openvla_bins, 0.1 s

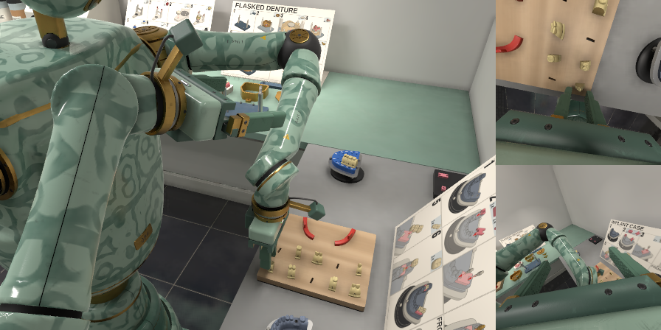R -4 -88 551, 70 -14 70, 66 49 -57, 110. L 41 185 818, 0 82 57, -35 54 -77, 26. Base. Camera 1533, 0 -82 -58

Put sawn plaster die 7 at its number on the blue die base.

128 128 128 128 128 128 255 128 131 130 128 128 128 55 128 128 128
